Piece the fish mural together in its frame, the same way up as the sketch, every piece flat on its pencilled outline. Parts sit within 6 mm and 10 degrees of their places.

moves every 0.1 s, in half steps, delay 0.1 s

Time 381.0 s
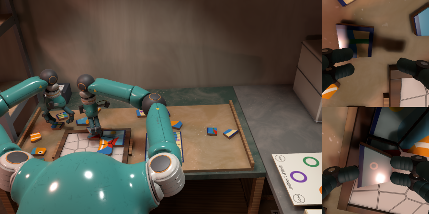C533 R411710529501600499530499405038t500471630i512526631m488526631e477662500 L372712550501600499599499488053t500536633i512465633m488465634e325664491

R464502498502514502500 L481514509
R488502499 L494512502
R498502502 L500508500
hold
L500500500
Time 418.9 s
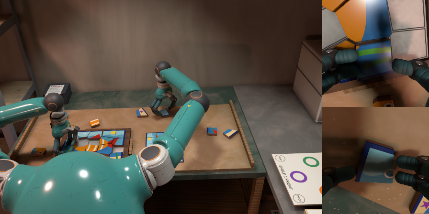C533 R493718571500600500420500440049t500466631i512532632m488533632e525663504 L392714502500600500467500406040t500529630i512472631m488472630e320671485

Rt500505499i500495499m500495499 Lt500497499i500502500m500502500
Lt500501500i500499500m500499500
Rt500504500i500495500m500495500 Lt500503500i500498500m500498500
Rt500503499i500498499m500499499
Rt500507497i500496498m500496498
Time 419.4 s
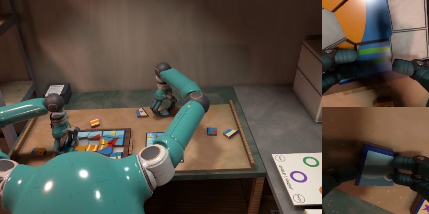C533 R493719571500600500420500440041t500470630i512528631m488528631e526663504 L392714502500600500466500406044t500531630i512470631m488470631e320671485

Rt500512495i500493497m500493497
Rt500512495i500492497m500491497
hold
Rt500512495
L500498500
L500494500
L500490500t500502501i500498501m500498501
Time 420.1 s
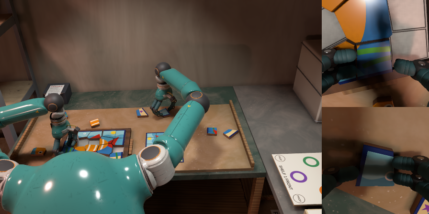C533 R493719571500600500420500440040t500471630i512528630m488529630e526663504 L392714502500600500467500406045t500532630i512470631m488470631e320671485

L498490502
L498494508500498500500t500501500
L493496524500490500500i500499500m500499500
R500498500 L486498539500484500500
L481500555500480500500
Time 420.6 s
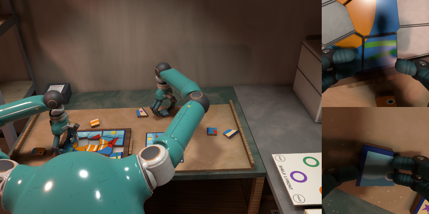C533 R493719571500600500420500440040t500471630i512528630m488529630e526663504 L391712507500600500473500404048t500533630i512468632m488468632e320670485

R500496500 L476502565500476500500
R500492500 L476502567500476500500
R500486500 L476500567500476502500
R500478500 L476500567502474502500
R496472498500496500500 L478500567502474500500
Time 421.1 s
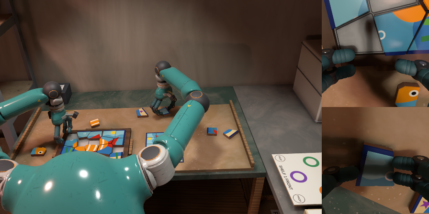C533 R493716571500600500420500440040t500471630i512528630m488529630e525662504 L384712525500600499496499400048t500533630i512468632m488467632e322671487

R482466493500486500500 L478500567502474500500
R463468484500470498500 L476500567502476500500e515492511
R430480470500444498500 L476500567500476500500
R402494459500422500500 L476500567500474500500
R386500452500410500500 L476500567502474500500
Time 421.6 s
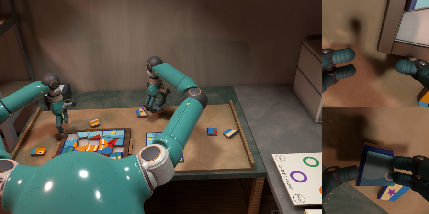C533 R478710565500600500451500413040t500471630i512528630m488529630e522659505 L378712544500600499521499402048t500533630i512468632m488467632e327670491

R383500450500406500500 L476500567502474500500
R381498449500404500500 L476500567502474500500
R383498450500406500500e447496519 L476502567502476502500
R383500450500404500500 L476502567502476502500
R383500450500404500500 L478500565502476500500
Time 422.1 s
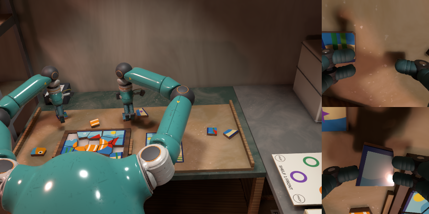C533 R446710551500600500540500408040t500471630i512528630m488529630e508659511 L371712563500600500544500410048t500533630i512468632m488467632e339668497

R383500450502406500500 L483506551500480500500
R383500450502406500500 L488510537500486500500
R383500448500404500500 L493510522
R381500447500404500500 L498510508502498500500
R381498449500404500500 L498508500
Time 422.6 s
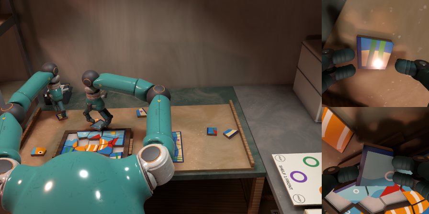C533 R413710536501600500597499477040t500471630i512528630m488529630e483661513 L368715572500600499554499416048t500533630i512468632m488467632e349668500

R388500452500410502500
R410502461502426502500 L500500500
R435502472502446500500
R467502486500472500500
R488502495500490502500
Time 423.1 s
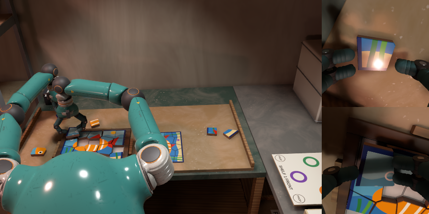C533 R392711527501600500593499536040t500471630i512528630m488529630e463661510 L368715572500600500554500416048t500533630i512468632m488467632e348668500

hold
hold
Rt500512494i500493498
hold
hold
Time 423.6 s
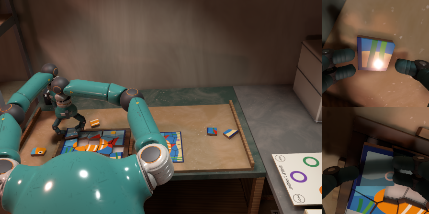C533 R391711527500600500593500537040t500471630i512528631m488529631e464661510 L368715572500600500554500416048t500533630i512468632m488467632e348668500

R500500500500504500500 L500508500
R498502502500508500500 L500514500
R496504502500508500500 L500516500
R498506502500508500500 L500512500t500497499i500504499m500504499
R500510502 Lt500496499i500505499m500505499
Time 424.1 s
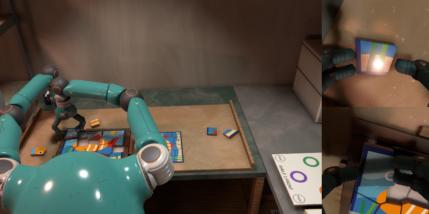C533 R391712527500600500595500531040t500471630i512528631m488529631e463662510 L368718572500600500554500416047t500533630i512468631m488468631e348670500

R500514500 L500502500
R500514500 Lt500493500i500505500m500505500
R500512500 Lt500499500i500501500m500501500
R500508500 Lt500495499i500503499m500503499
R500506500t500509496i500494499m500492498 Lt500491496i500507497m500507497
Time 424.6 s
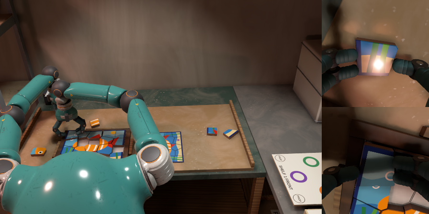C533 R391715527500600500595500531040t500471630i512528631m488529631e463663510 L368718572500600500554500416041t500530630i512471631m488472631e348670500

Rt500503499i500498500m500497500 Lt500488495i500509496m500509496
Rt500499500i500501500m500501500 L500500500
R500498500t500497500i500503500m500502500 L500498500
R500496500m500503500 L500496500t500488495m500509497
R500492500t500497500m500501500 L500492500i500509497
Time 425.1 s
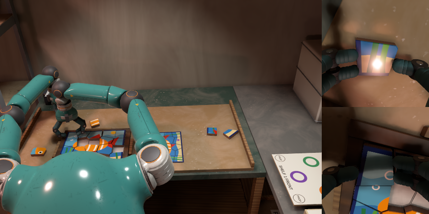C533 R391715527500600500595500531044t500469630i512530631m488531631e463663510 L368718572500600500554500416040t500530630i512472631m488472631e348669500

R500490500t500498500i500502500m500501500 L500486500
R506490502 L500480500
R520492509t500499500 L500474498500498500500
R559496523500498500500 L497470484500494500500
R596500539 L492472466500488500500
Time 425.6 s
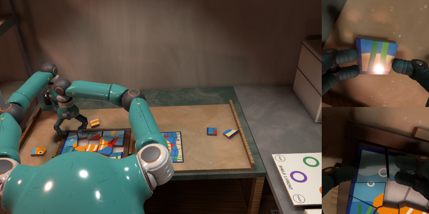C533 R397713530500600500595500531047t500467630i512531631m488532631e469662512 L368712570500600500555500417040t500529630i512472631m488473630e346667499

R617500552500496500500 L487484441500480500500
R623500557500494498500 L486494423500474500500
R625500561500494498500e602496498 L487498405498468500500
R625500563500494500500 L496498394498464500500
R621498565 L504500388498462500500
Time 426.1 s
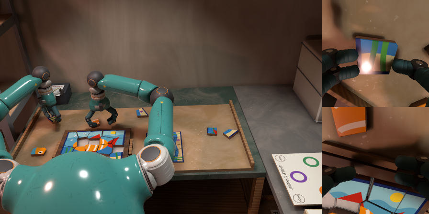C533 R430713546499600500593501536047t500467630i512531631m488532631e498663513 L365710548500600501575501434040t500529630i512472631m488473630e323669487

R611500566500496498500 L514498389498462500500
R599500563500494498500 L524498389498462500500
R589500563500494498500 L534500390498460500500e468488466
R575500562502494498500 L544500392498460498500t500487494e481486477
R563500562502494500500 L554500393498460498500e491486487
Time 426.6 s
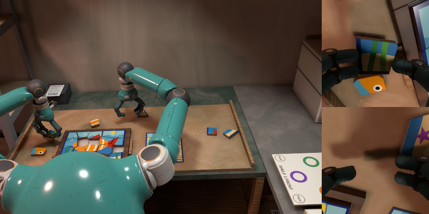C533 R457712564500600500591500541047t500467630i512531631m488532631e509663511 L372710517499600501594501466040t500529630i512472631m488472631e311667476

R547506551500496500500 L564500393496462500500
R532512538500496498500 L574500396496462500500
R517516523 L571500412498466498500
R505516510 L560498431498474498500
R500510504502500500500 L538498458498484500500
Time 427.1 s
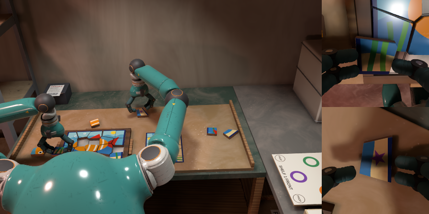C533 R464715573500600499590500543047t500467630i512531631m488532631e506665512 L390710492500600501600500497040t500529630i512471631m488472631e316665482

L517500483
hold
L502500500498500498500
hold
hold
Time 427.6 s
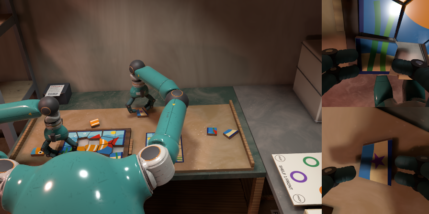C533 R464716573500600500590500543047t500467630i512531631m488532631e507665512 L392710489500600500600500500040t500529630i512471631m488472631e318665483

R500502500
R500508500 L502504498500504500500
R500514498500498500500 L502508496500506500500
R500514498 L502514498
R500510500t500503500i500497500m500496500 L502516500
R500506502t500504500i500496500 L500516500
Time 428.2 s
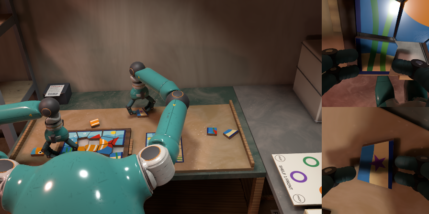C533 R464719573500600500590500544047t500467630i512531631m488532631e507666512 L392712489500600499600500497040t500529630i512471631m488472631e318667483

Ri500494500m500495500 L500514498
Rt500506500i500494500m500495500 L500510500502500500500
Rt500501500i500499500m500498500 L500508500t500490495i500507497m500506498
Rt500504498i500497498m500497498 Lt500497499i500503500m500502500
Rt500508496i500494497m500494497 Lt500501500i500499500m500499500
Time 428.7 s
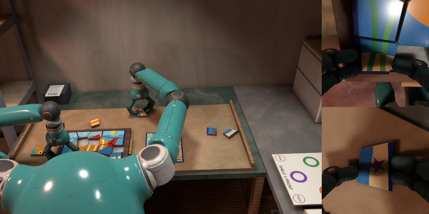C533 R464719573500600500590500544040t500470631i512527631m488527631e507667512 L392715489500600500600500498040t500529630i512471631m488472631e318668483

Rt500512494i500491496m500491496 L500500500t500503500i500498500m500498500
Rt500511495i500492497 Li500497500m500497500
Rt500512495i500491497 Li500498500
hold
hold
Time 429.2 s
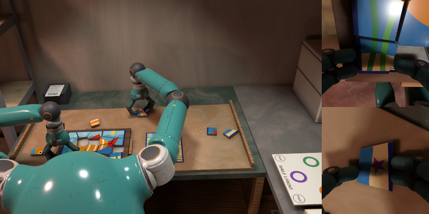C533 R464719573500600500590500544039t500471630i512527631m488527630e507667512 L392715489500600500600500497045t500532630i512469631m488469631e318668483

R500498500 L500498500
R500496500 L500492500
R500494500 L500488500
R500492500 L498488500
R500488500 L496490502500494500500
R500480500 L490494507500482500500
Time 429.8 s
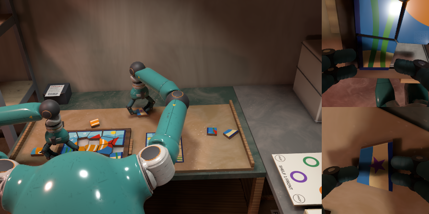C533 R464717573500600500590500544039t500471630i512527631m488527630e507666512 L392713489500600500600500499045t500532630i512469631m488469631e318667483

R498472496500502500500 L479498511500472500500e479490481
R493468484500512500500 L471500514500460500500e475486475
R486468465500524500500 L467500518500452500500
R473480436498544500500 L465500518500450500500
R461492410498562502500 L465500518500450500500
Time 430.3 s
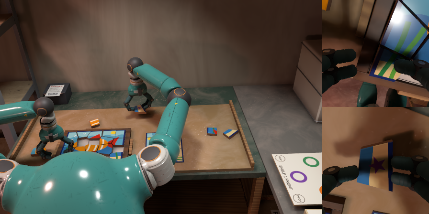C533 R461710565500600500597500526039t500471630i512527631m488527630e511662510 L384712493500600500593500537045t500532630i512469631m488469631e311664476

R456500395498574502500 L467500518500450500500
R454500389498578502500 L467500520500448502500
R452500387498578502500e519488491 L465500520500450502500
R452500389498578502500e508482494 L465500518500450500500
R452500387496578502500e494482498 L465500518500450500500
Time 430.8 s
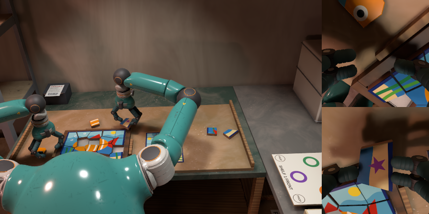C533 R449710535500600501590500455039t500471630i512527631m488527630e518660507 L375712498500600500564500576045t500532630i512469631m488469631e306663469

R452502387496578502500 L465500518500450500500
R450500389496578502500 L465500518500450500500
R450500387496578502500 L465500518500450502500
R452500389496578502500 L465500520500450502500
R456500393496574502500e449474509 L467502518500454500500
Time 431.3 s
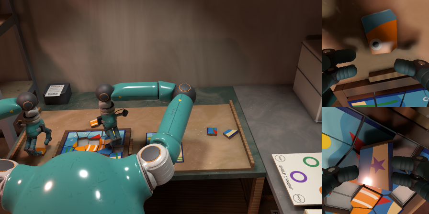C533 R436710504500600500536500407039t500471630i512527631m488527630e511655509 L365712504500600500521500598045t500532630i512469631m488469631e302662463

R465500414498560500500e454474507 L473506515500462500500
R473502438498544500500t500512493m500491497e462484506 L481512509502472500500
R484504467498526502500e480492503 L492514506500484500500
R495502488498510500500 L498510502
L500506500
